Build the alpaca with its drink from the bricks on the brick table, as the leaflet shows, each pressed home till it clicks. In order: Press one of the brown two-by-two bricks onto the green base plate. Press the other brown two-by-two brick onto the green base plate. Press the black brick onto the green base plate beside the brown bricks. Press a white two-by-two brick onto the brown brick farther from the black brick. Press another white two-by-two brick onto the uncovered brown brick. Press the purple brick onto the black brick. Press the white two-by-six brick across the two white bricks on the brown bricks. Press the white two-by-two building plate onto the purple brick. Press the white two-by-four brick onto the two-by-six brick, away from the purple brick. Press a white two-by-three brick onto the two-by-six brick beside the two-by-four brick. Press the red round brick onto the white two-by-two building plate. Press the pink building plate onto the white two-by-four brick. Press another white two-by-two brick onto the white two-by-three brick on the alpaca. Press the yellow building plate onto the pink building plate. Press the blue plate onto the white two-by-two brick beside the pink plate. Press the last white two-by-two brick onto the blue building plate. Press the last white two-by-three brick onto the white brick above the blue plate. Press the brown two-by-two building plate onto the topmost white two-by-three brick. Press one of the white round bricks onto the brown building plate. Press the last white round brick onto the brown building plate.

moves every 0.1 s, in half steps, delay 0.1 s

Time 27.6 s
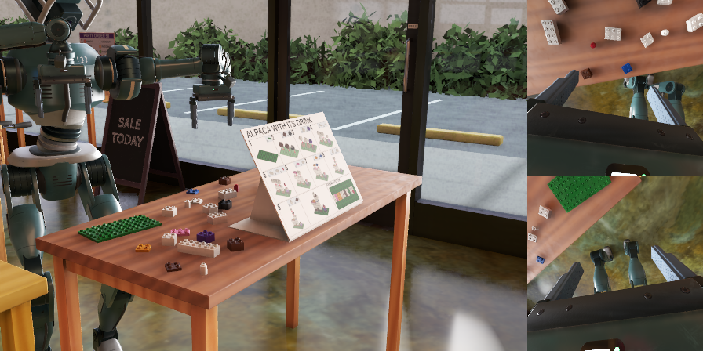C514 R370553629500600500414500449110e298509611 L462569691500600499414500449110e461526766

hold
R500504500 L500504500
R500516500e500516500 L500516500e500516500
R500532500e500532500 L500532500e500534500
R500544500e500542500 L500544500e500542500
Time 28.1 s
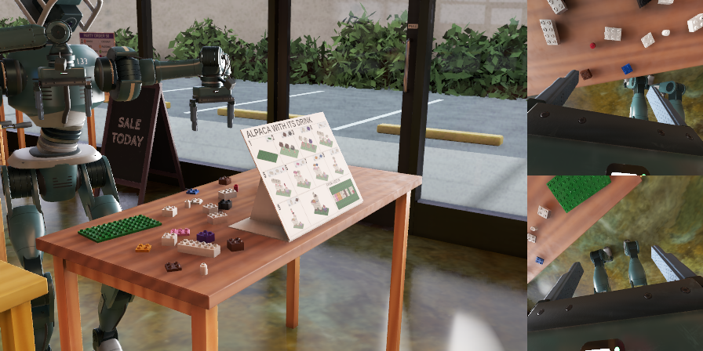C514 R370555629500600500414500449110e298511611 L462572691500600499414500449110e461527766

R500552500e500546498 L500552500e500542502
R500544500e500542498 L500544500e500538500
R500538500e500536500 L500538500e500536500
R500536500e500536500 L500534500e500536500
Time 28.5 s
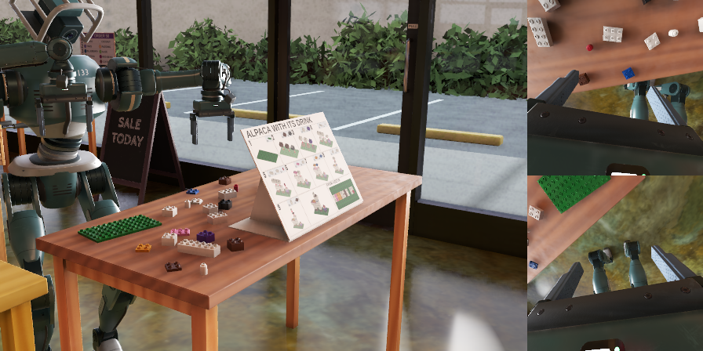C514 R370565629500600500414500449110e298520611 L462582691500600499414500449110e461536766

R500534500e500536500 L500534500e500536500
R500532500e500534500 L500534500e500536500
R500532500e500534502 L500532500e500534500
R500538500e500538500 L500538500e500538500
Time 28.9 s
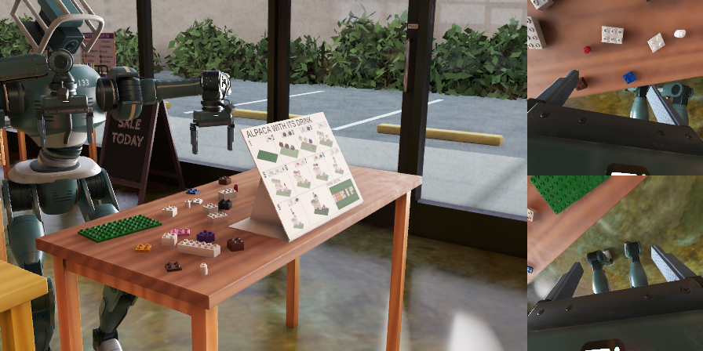C514 R370573629500600500414500449110e298528611 L462590691500600499414500449110e461544766

R500538500e500538500 L500538500e500540500
R500528500e500532502 L500528500e500536498
R500512500e500518502 Le498522498
L500502500
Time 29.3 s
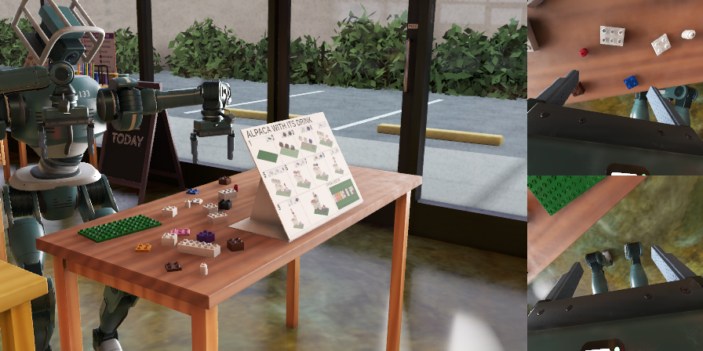C514 R370580629500600500414500449110e298536611 L462597691500600499414500449110e461553766

hold
hold
hold
hold
B501502501
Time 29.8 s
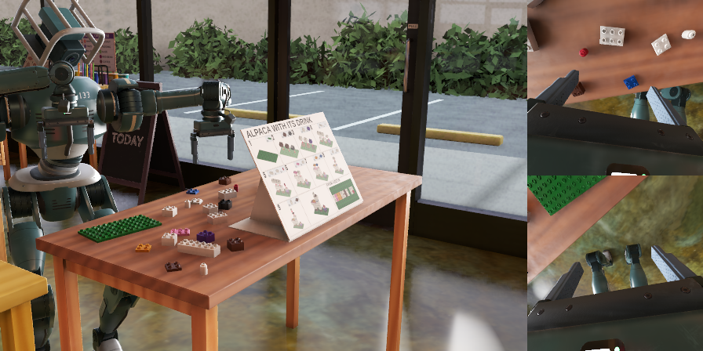C514 R370580629500600500414500449110e298537612 L462597691500600499414500449110e461553766

B504506504
B507510507
B509515510
B511519513
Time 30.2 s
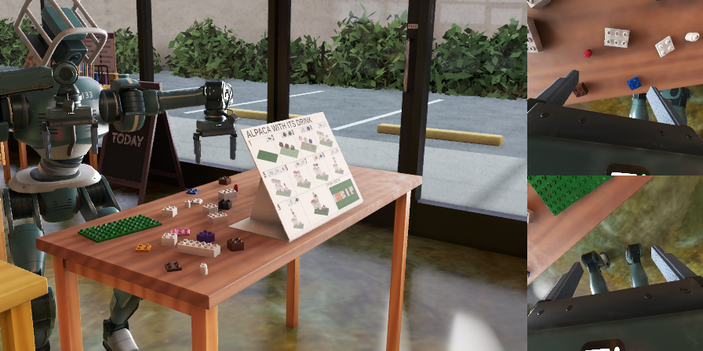C514 R374580630500600500415500448110e302537611 L465597693500600499415500448110e464553767

B514522515
B516526518
B518529520
B519531521
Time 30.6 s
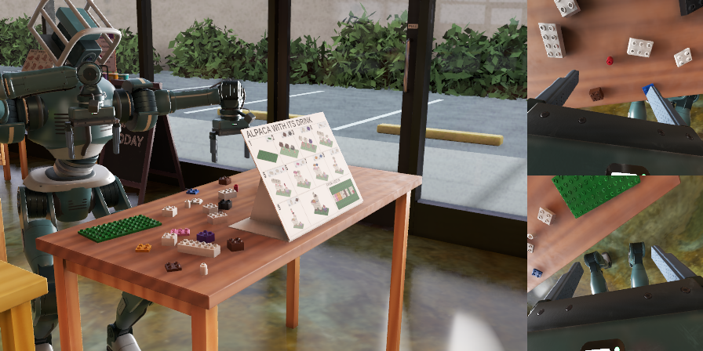C514 R390580631500600500417500444110e319537610 L478597699500600499417500444110e473553773

B520533523
B521535524
B522537525
B523538525
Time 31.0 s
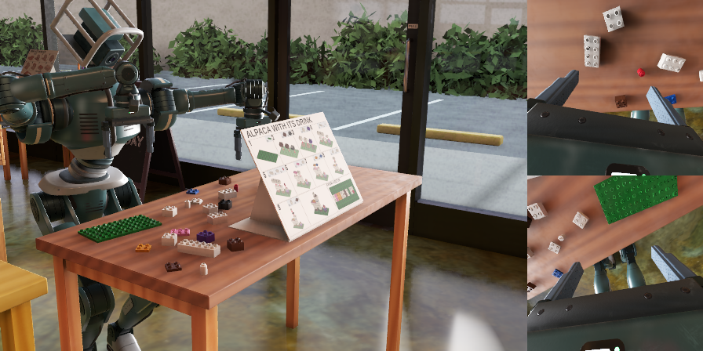C514 R413580636500600500421500438110e344537609 L496597709500600499421500438110e486553783

B523538526
B523537525
B522536525
B521535524
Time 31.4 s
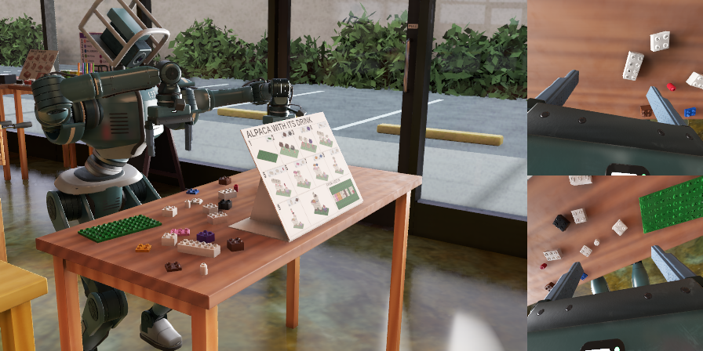C514 R440580643500600500427500432110e373537611 L517597722500600499426499432110e501553795

B520533523
B518530521
B517528519
B515525516
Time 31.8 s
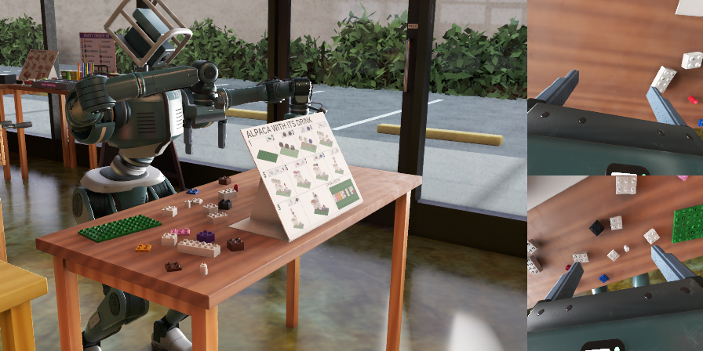C514 R463580651500600500432500427110e398537614 L534597736500600499431499427110e513553807

B513521514
B511517512
B508513509
B505508506
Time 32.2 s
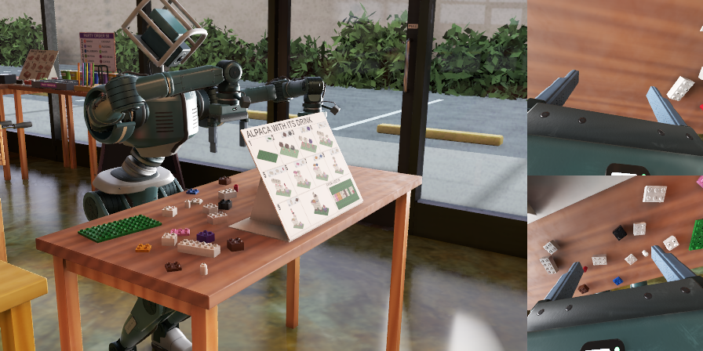C514 R477580657500600500435500424110e415537617 L545597745500600499435499424110e520553815

B503504503
hold
hold
hold
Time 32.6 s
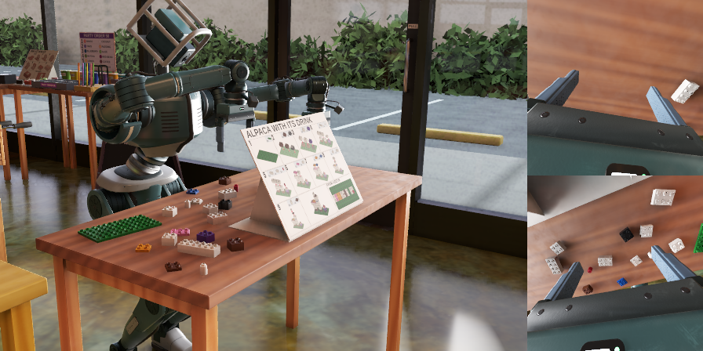C514 R481580658500600500436500423110e419537618 L547597747500600499436499424110e522553817

hold
R500500502
R499502512500504500500
R495506526500508500500
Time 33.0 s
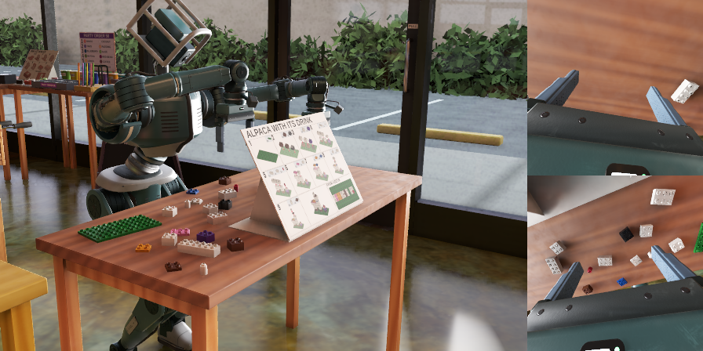C514 R481580658500600500435500424110e419537618 L547597747500600499436500424110e522553817

R493514547500518500500
R489518565500528500460
R488520573500534500460
R488518573500534500460
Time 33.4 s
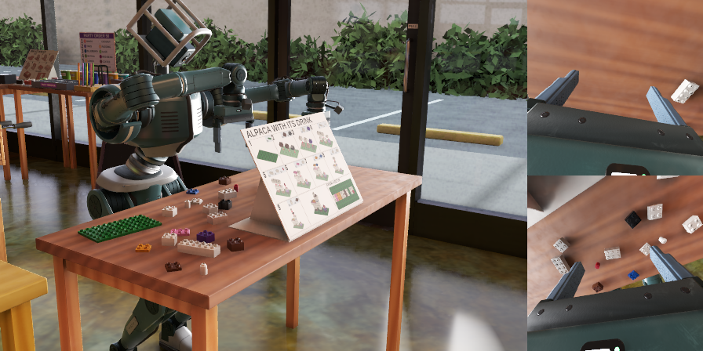C514 R479583670500600500424500435101e422536620 L547597747500600499436500424110e522553817

R488518571502536500460
R489516565502538500460
R491516561500538500500e527482527
R491516563500536500500e529480531
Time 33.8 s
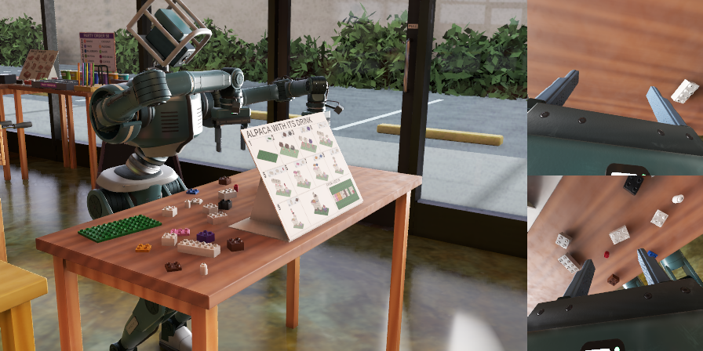C514 R476587685500600501409500459065e429534625 L547597747500600499436500424110e522553817

R489516561500536500500
R489518559502538498500
R491520559502538498500
R491520559500536500500
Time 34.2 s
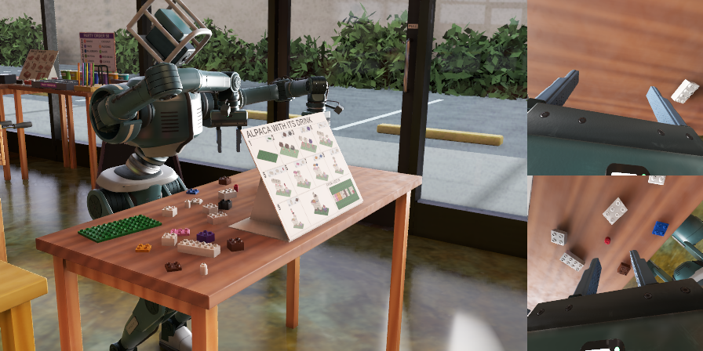C514 R473591699500600501401500486048e435530632 L547597747500600499436500424110e522553817

R489524559500536500500
R489528559502538500500
R492532557502538500500
R492538557500536500500
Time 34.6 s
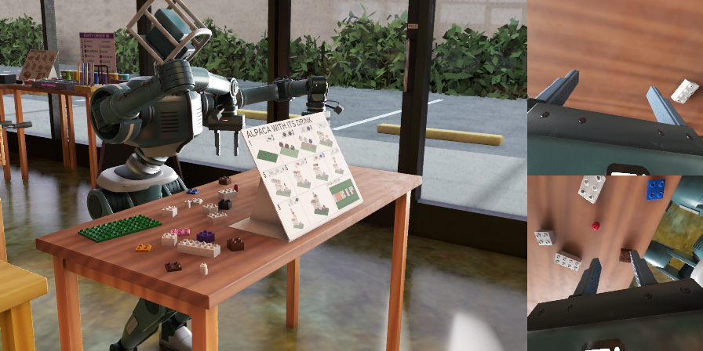C514 R471597712500600501401500515048e442528642 L547597747500600499436500424110e522553817

R492550555500534498500
R493558549500534498500
R495554532502526500500e522508537
R498544514502518500500e514508522
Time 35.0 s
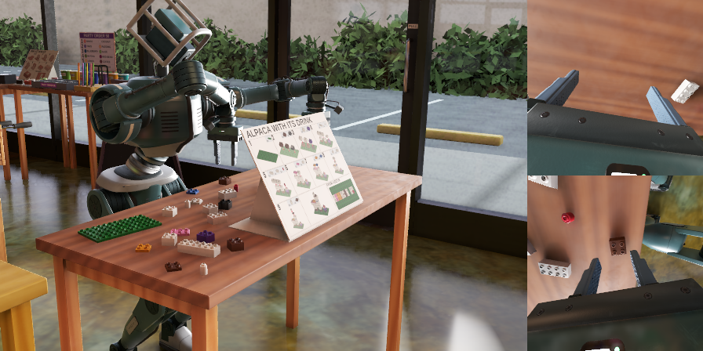C514 R469608723500600500408500539048e450529653 L547597747500600499436500424110e522553817

R500528504500510498500
R500516502
R500508500
hold
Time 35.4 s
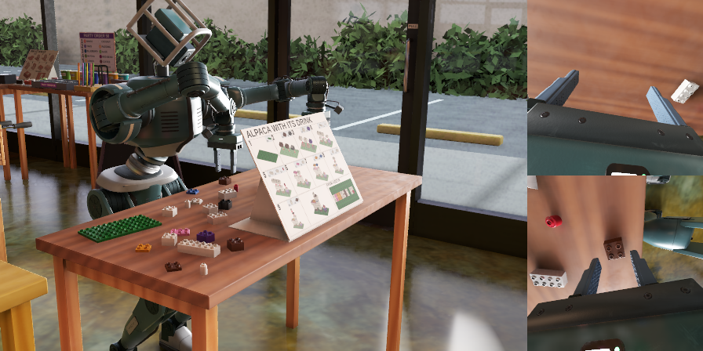C514 R469614725501600501411500545048e452531656 L547597747500600499436500424110e522553817

hold
hold
R498508498500500502500
R496516496
R494522495
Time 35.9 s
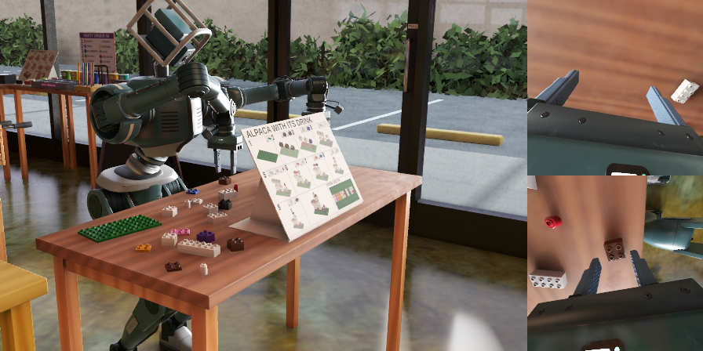C514 R469615724500600501411500545048e452531656 L547597747500600499436500424110e522553817

R494526495
R498524498
R500518500
R500512498
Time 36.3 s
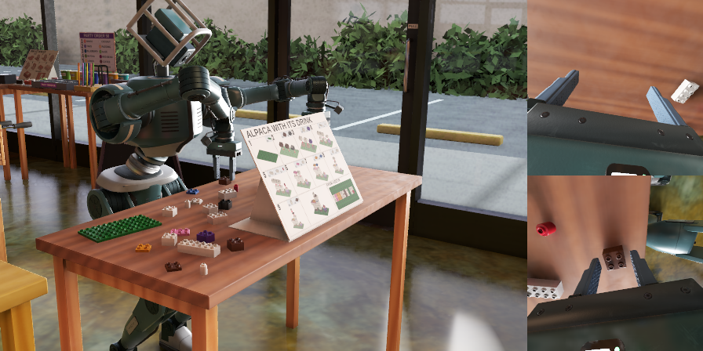C514 R468620723500600501411500545048e453534656 L547597747500600499436500424110e522553817

R500506498
R500502500
hold
R500500500498498500460
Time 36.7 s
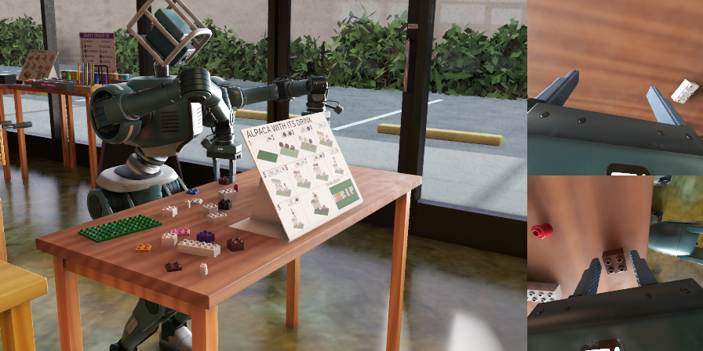C514 R468622723500600501411500545048e453534656 L547597747500600499436500424110e522553817

R500500500498498500460
R500500500500500500460
R500500500500500500463
hold
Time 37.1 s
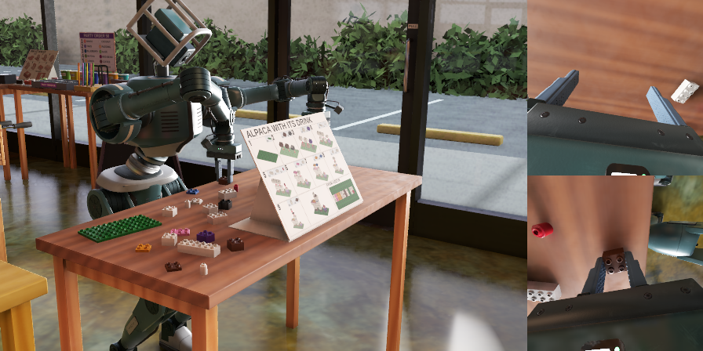C514 R468622723500600500410500545031e454534657 L547597747500600499436500424110e522553817

hold
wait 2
R500488500
R499474494500502500500
R487466470
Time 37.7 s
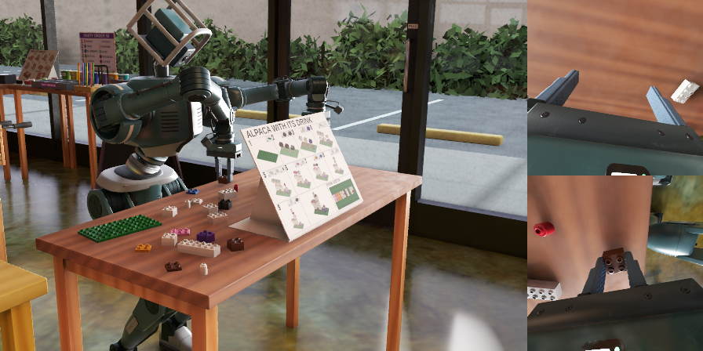C514 R468620723500600500410500544030e453534657 L547597747500600499436500424110e522553817

R476464443502504502500
R469470420
R462480405500506502500
R459488401498506500500
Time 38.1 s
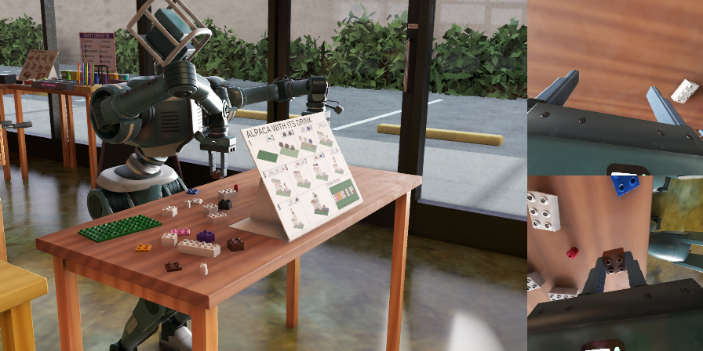C514 R463613709500600501412499547030e445529644 L547597747500600499436499424110e522553817

R459492397498506500500
R459496399500506502500e404496425
R457496399500508502500
R455496398498508502500
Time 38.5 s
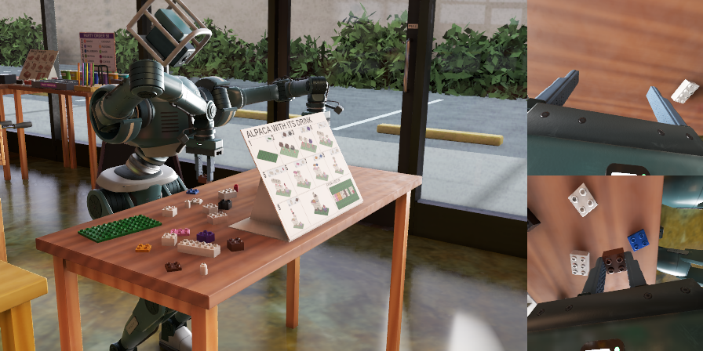C514 R454611687500600501414499551030e426528626 L547597747500600499436499424110e522554817

R455498400498508500500
R452498402500508500500
R450498402500508502500e367522467
R448498402498508502500
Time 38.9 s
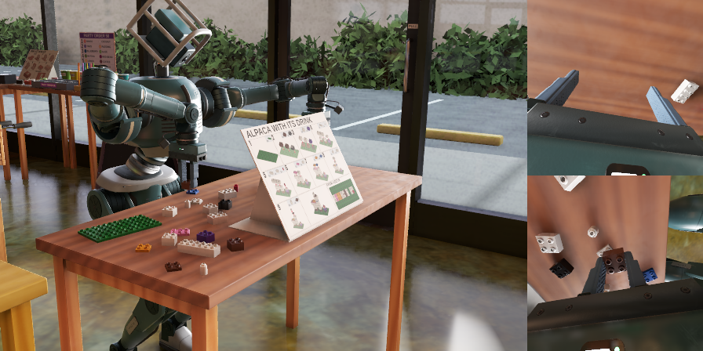C514 R444611665500600501418499557030e398532613 L547597747500600499436499424110e522554817

R446496404498508502500
R444496405498506500500
R442498405498506500500
R438498407500508502500
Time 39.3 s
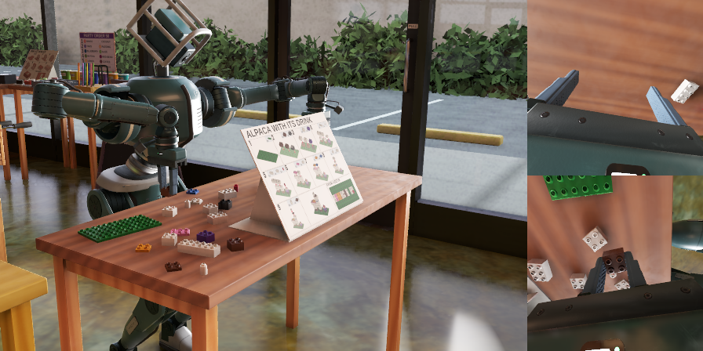C514 R432610644501600501421500561030e368541611 L547597747500600499436499424110e522554817

R436498408500508502500
R438496409498508502500
R434498408498508502500
R431500410500506502500
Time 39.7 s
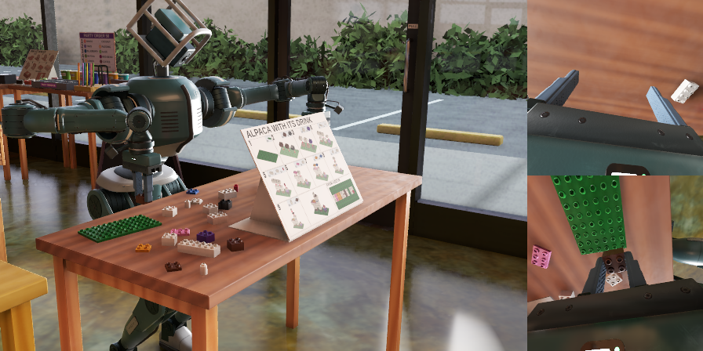C514 R418609624500600501425500566030e345554618 L547597747500600499436499424110e522554817

R431502410498506502500
R433504410498506502500
R435510414498506502500
R447520430
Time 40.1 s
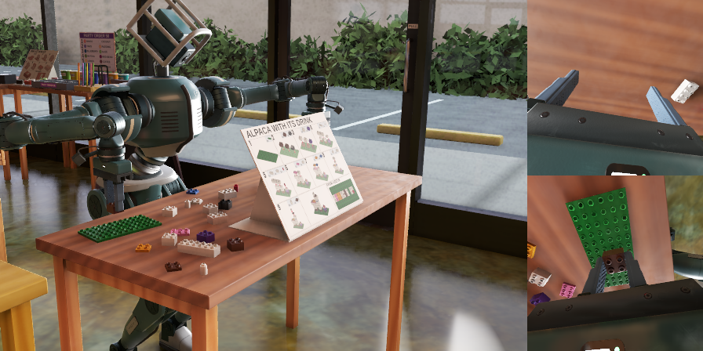C514 R404610605500600501428500569030e333564627 L547597747500600499436499424110e522554817

R463530450500502502500
R481528472e495510506
R493522489498502500500
R500512498
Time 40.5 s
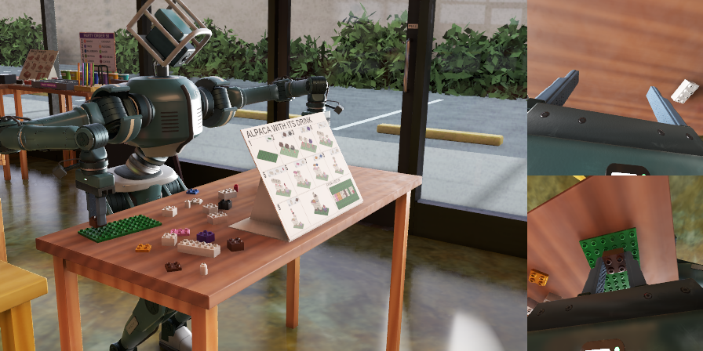C514 R397616596500600501429499570030e331567630 L547597747500600499436500424110e522553817

hold
hold
hold
R503502494
R505504489500498500500
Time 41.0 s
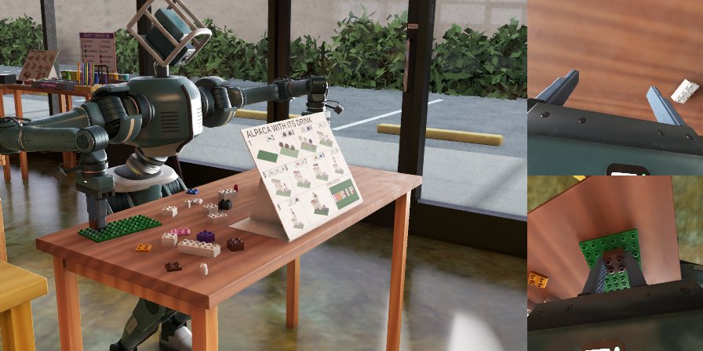C514 R397617596500600500429500571030e330567630 L547597747500600499436500424110e522553817

R503506492
R500506498
R500506500
R500508500
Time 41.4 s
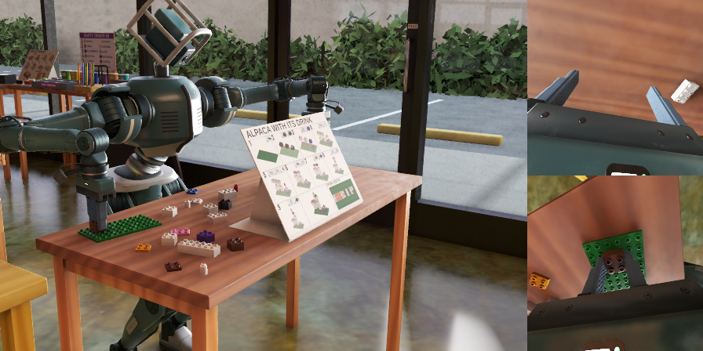C514 R398618594500600500428500570030e331566629 L547597747500600499436500424110e522553817

R500508500
R500508500
R500514500
R500518500
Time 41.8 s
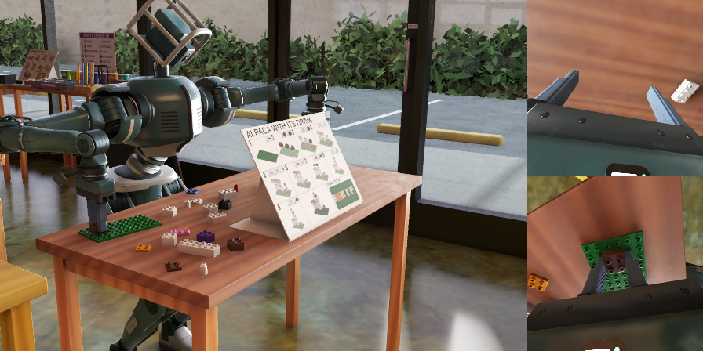C514 R398619594500600500428500570030e331566629 L547597747500600499436499424110e522553817

R500518500
R498522500
hold
hold
